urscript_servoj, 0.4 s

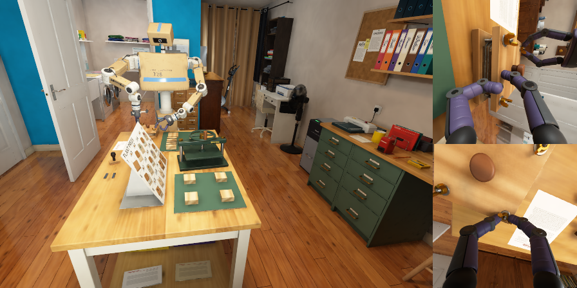R joints 73 33 -98 91 -73 -15 138, 369 -256 883, 0 0 -100, 99 14 0, 11, tips 0 -14 146, 0 13 147. L joints 51 5 -110 59 1 19 -127, 342 -122 871, 2 -90 -43, 0 -43 90, 0, tips 0 0 146, 0 -11 108. Torso joints 619. Base. Camera 1986 -213 1464, -85 32 -41, 33 94 5
servoj([1.2729, 0.5800, -1.7092, 1.5859, -1.2676, -0.2575, 2.4156]) # right
rq_move(233) # right
set_thumb([0.000, -0.014, 0.146]) # right
set_index([0.000, 0.013, 0.147]) # right
servoj([0.8945, 0.0867, -1.9253, 1.0323, 0.0241, 0.3330, -2.2235]) # left
rq_move(255) # left
set_thumb([0.000, 0.000, 0.146]) # left
set_index([0.000, -0.011, 0.108]) # left
set_torso([0.619])
set_base([0.000, 0.000, 0.0000])

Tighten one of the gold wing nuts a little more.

servoj([1.2488, 0.5813, -1.6673, 1.5773, -1.2919, -0.2778, 2.6306]) # right
rq_move(255) # right
set_thumb([0.000, -0.005, 0.142]) # right
set_index([0.000, 0.005, 0.144]) # right
servoj([0.8859, 0.0747, -1.9339, 1.0059, 0.0125, 0.3314, -2.2242]) # left
set_thumb([0.000, -0.018, 0.136]) # left
set_index([0.000, -0.011, 0.109]) # left
set_base([0.000, 0.000, -0.0003])
